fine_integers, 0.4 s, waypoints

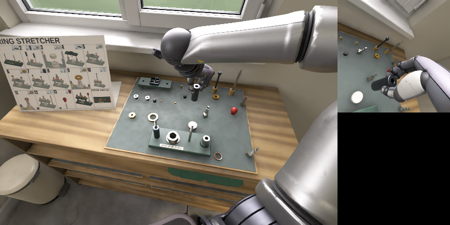R 440 -238 1006, 0 0 -100, 28 -96 0, 15, tips 12 24 104, 21 52 106, 6 51 105, -9 35 47. Base. Head -20 51. Camera 122 -28 1348, 59 -21 -78, -34 -94 0
43972,-23848,100617,31075,4447,53,1541,1234,2365,10433,2064,5193,10564,558,5138,10505,-865,3536,4698,0,0,0,-3510,8947

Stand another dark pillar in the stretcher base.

36345,-19623,99924,31250,2839,22,0,1499,3398,10228,1922,4550,10358,543,4853,10394,-865,3636,4698,-12,-1,2,-3502,8946
